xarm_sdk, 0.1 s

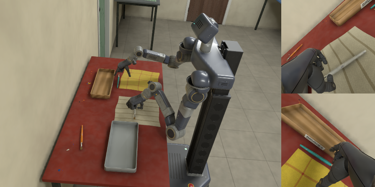R 520 -369 59, 0 0 -100, 100 4 0, 72, tips 15 -12 123, 15 106 124, 6 43 75, -10 40 66, -22 39 60. L 400 0 33, 0 0 -100, -100 -1 0, 20, tips 17 -22 106, 17 -71 108, 6 -44 73, -10 -40 63, -21 -40 58. Base. Camera 399 1295 1135, -2 -80 -60, -100 -4 8
right.set_servo_cartesian([520.0, -369.0, 59.1, 179.9, -0.1, 92.3])
right.set_gripper_position(634)
right.move_thumb(15.1, -12.3, 123.0)
right.move_index(15.4, 105.6, 123.8)
right.move_middle(6.3, 43.2, 74.7)
right.move_ring(-9.9, 39.9, 65.9)
right.move_little(-21.7, 39.2, 59.7)
left.set_servo_cartesian([399.6, -0.2, 32.6, -179.8, -0.1, -89.5])
left.set_gripper_position(177)
left.move_thumb(17.1, -22.5, 106.3)
left.move_index(16.9, -71.3, 107.8)
left.move_middle(6.3, -43.7, 72.7)
left.move_ring(-9.5, -39.6, 62.9)
left.move_little(-21.4, -39.6, 57.8)
base.move(0.0, 0.0, 0.0)

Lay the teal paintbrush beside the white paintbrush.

right.set_servo_cartesian([519.9, -369.9, 58.2, 180.1, -0.2, 92.2])
right.set_gripper_position(632)
right.move_thumb(14.9, -12.0, 123.1)
right.move_index(15.6, 105.7, 124.2)
right.move_middle(6.4, 43.2, 74.6)
right.move_ring(-10.0, 39.9, 65.6)
right.move_little(-21.3, 38.9, 60.4)
left.set_servo_cartesian([399.4, -0.1, 54.1, -179.9, -0.1, -89.5])
left.set_gripper_position(179)
left.move_thumb(17.0, -22.4, 106.4)
left.move_index(16.5, -70.9, 107.7)
left.move_middle(6.3, -43.7, 73.0)
left.move_ring(-9.5, -39.6, 64.9)
left.move_little(-21.3, -39.5, 59.2)
base.move(-0.1, 0.1, 0.0)
